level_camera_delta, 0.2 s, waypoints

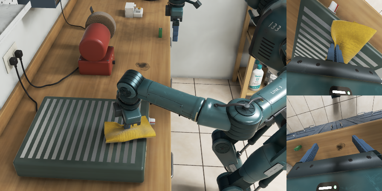R 138 646 1255, 0 100 0, -6 0 -100, 110. L -52 722 762, -10 96 25, 29 27 -92, 3. Camera 818, 0 62 78, 100 0 0

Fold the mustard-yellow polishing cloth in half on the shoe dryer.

R500500500 L502475490500500500502
